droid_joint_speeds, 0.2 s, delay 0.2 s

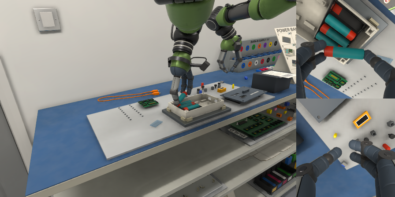R joints 8 8 76 -38 -98 -72, 477 -343 105, 0 0 -100, 44 90 0, 12, tips 0 -15 145, 12 14 146, -12 14 146. L joints -40 1 84 -14 -112 -21, 368 15 87, 13 -11 -99, -49 86 -16, 59, tips 0 37 145, 12 -39 147, -12 -40 146. Torso joints 841. Base. Camera -102 370 308, 84 -41 -36, -46 -89 -7

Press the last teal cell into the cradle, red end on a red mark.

[0.00, 0.00, 0.00, 0.00, 0.00, 0.00, 0.90, 0.000, 0.000, 0.000, 0.000, 0.000, 0.000, 0.000, 0.000, 0.000, -0.16, 0.12, -0.28, -0.17, 0.08, -0.40, 0.65, 0.000, 0.000, 0.000, 0.000, 0.000, 0.000, 0.000, 0.000, 0.000, 0.000, 0.000, 0.000, 0.00]
